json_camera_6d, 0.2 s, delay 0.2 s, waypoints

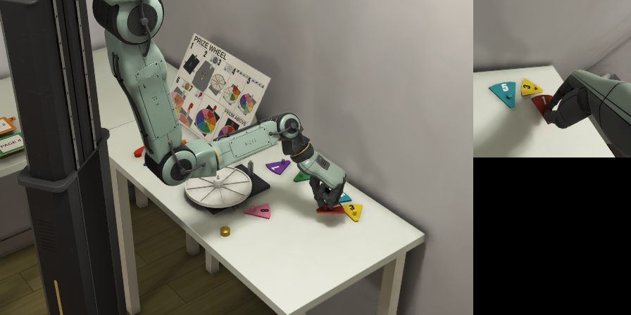R 247 124 2118, 1 83 56, 93 19 -30, 0, tips 20 42 149, 22 68 150, 8 53 76, -13 52 67. Base. Camera 1367, 0 -83 -56
{"arm": {"position": [0.247, 0.124, 2.118], "rotation": [0.355, -0.527, 0.772, 0.935, 0.193, -0.298], "gripper": 0.000, "thumb": [0.020, 0.042, 0.149], "index": [0.022, 0.068, 0.150], "middle": [0.008, 0.053, 0.076], "ring": [-0.013, 0.052, 0.067]}, "base": [0.000, 0.000, 0.000]}

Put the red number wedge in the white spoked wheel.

{"arm": {"position": [0.155, 0.089, 2.160], "rotation": [0.278, -0.543, 0.792, 0.961, 0.158, -0.229], "gripper": 0.000, "thumb": [0.021, 0.049, 0.147], "index": [0.023, 0.060, 0.148], "middle": [0.008, 0.053, 0.075], "ring": [-0.013, 0.052, 0.067]}, "base": [0.001, 0.000, 0.000]}
